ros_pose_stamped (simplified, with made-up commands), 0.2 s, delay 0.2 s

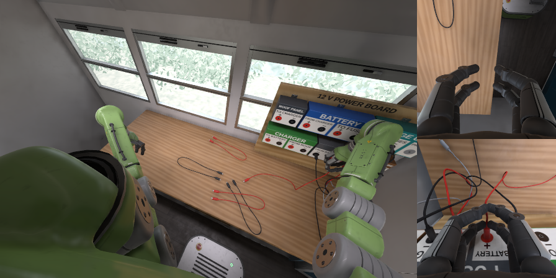R 650 -369 215, 4 0 -100, -1 100 0, 0, tips 18 -2 146, 18 6 148, -18 8 147, -18 -8 147. L 325 525 223, 0 0 -100, -100 -2 0, 26, tips 18 21 147, 18 -21 147, -18 -21 147, -18 21 147. Base. Camera 102 31 823, 59 26 -76, 40 -92 0
right_pose: {position: {x: 0.6498, y: -0.3690, z: 0.2147}, orientation: {x: -0.003, y: 1.000, z: 0.001, w: 0.022}}
right_gripper: {position: 0.0000}
right_thumb: {thumb_x: 0.0184, thumb_y: -0.0022, thumb_z: 0.1455}
right_index: {index_x: 0.0184, index_y: 0.0060, index_z: 0.1477}
right_middle: {middle_x: -0.0184, middle_y: 0.0081, middle_z: 0.1466}
right_ring: {ring_x: -0.0184, ring_y: -0.0081, ring_z: 0.1466}
left_pose: {position: {x: 0.3252, y: 0.5254, z: 0.2228}, orientation: {x: -0.715, y: 0.699, z: 0.000, w: 0.001}}
left_gripper: {position: 0.0261}
left_thumb: {thumb_x: 0.0184, thumb_y: 0.0212, thumb_z: 0.1466}
left_index: {index_x: 0.0184, index_y: -0.0209, index_z: 0.1467}
left_middle: {middle_x: -0.0184, middle_y: -0.0209, middle_z: 0.1467}
left_ring: {ring_x: -0.0184, ring_y: 0.0209, ring_z: 0.1467}
base: {forward: 0.0000, left: 0.0000, turn_left: 0.000}

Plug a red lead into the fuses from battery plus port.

right_pose: {position: {x: 0.6579, y: -0.3683, z: 0.2168}, orientation: {x: -0.004, y: 1.000, z: 0.001, w: 0.026}}
right_thumb: {thumb_x: 0.0188, thumb_y: 0.0358, thumb_z: 0.1135}
right_index: {index_x: 0.0184, index_y: -0.0483, index_z: 0.0909}
right_middle: {middle_x: -0.0184, middle_y: -0.0452, middle_z: 0.0941}
right_ring: {ring_x: -0.0184, ring_y: 0.0454, ring_z: 0.0941}
left_pose: {position: {x: 0.3248, y: 0.5254, z: 0.2229}, orientation: {x: -0.715, y: 0.699, z: 0.000, w: 0.001}}
left_gripper: {position: 0.0257}
left_thumb: {thumb_x: 0.0184, thumb_y: 0.0205, thumb_z: 0.1470}
left_index: {index_x: 0.0184, index_y: -0.0206, index_z: 0.1468}
left_middle: {middle_x: -0.0184, middle_y: -0.0206, middle_z: 0.1468}
left_ring: {ring_x: -0.0184, ring_y: 0.0206, ring_z: 0.1468}
